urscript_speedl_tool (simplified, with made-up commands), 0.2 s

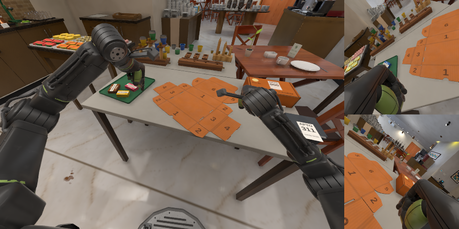R 305 361 429, 19 92 34, 41 -39 82, 0, tips 21 44 80, 17 46 124, 6 43 74, -10 40 66, -23 39 59. L -127 292 445, 0 100 0, -10 0 -99, 0, tips 21 -44 80, 17 -48 125, 6 -44 74, -10 -41 66, -22 -38 60. Base. Head 6 45. Camera 1283, 0 71 71, 100 0 0

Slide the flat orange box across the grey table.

right: speedl(in_tool([-0.033, -0.029, -0.005, 0.19, 0.12, 0.47]), a=5)
right: rq_move(255)
right: set_thumb([0.000, 0.000, 0.000])
right: set_index([0.000, 0.000, 0.000])
right: set_middle([0.000, 0.000, 0.000])
right: set_ring([0.000, 0.000, 0.000])
right: set_little([0.000, 0.000, 0.000])
left: speedl(in_tool([0.000, 0.000, 0.000, 0.00, 0.00, 0.00]), a=5)
left: rq_move(255)
left: set_thumb([0.000, 0.000, 0.000])
left: set_index([0.000, 0.000, 0.000])
left: set_middle([0.000, 0.000, 0.000])
left: set_ring([0.000, 0.000, 0.000])
left: set_little([0.000, 0.000, 0.000])
set_base([0.000, 0.000, 0.00])
set_head([0.00, 0.00])
